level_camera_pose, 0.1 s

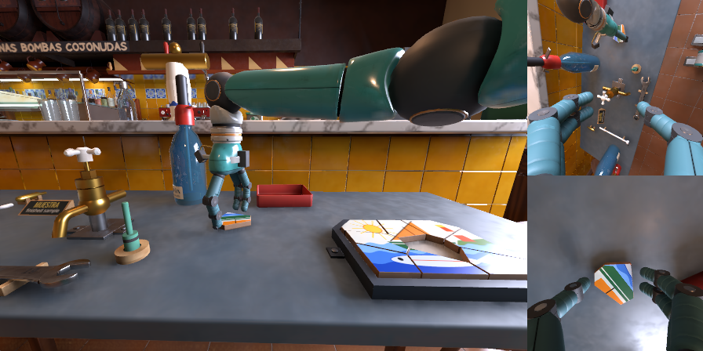R -73 156 354, -1 100 2, 39 -1 92, 69, tips 0 -44 146, 12 42 147, -12 42 146. L -238 -151 195, -1 90 44, 7 44 -90, 61, tips 0 40 146, 12 -38 146, -12 -38 147. Base. Camera 183, 0 21 98, 100 0 0
R482539338499600502539499592069t500500500i500500500m500500500 L440462299499590544507544410061t500500500i500500500m500500500 B500500500

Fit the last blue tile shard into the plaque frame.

R482540338499600502539499592067t500502500i500498500m500498500 L440462299499590544507544410062t500499500m500501500
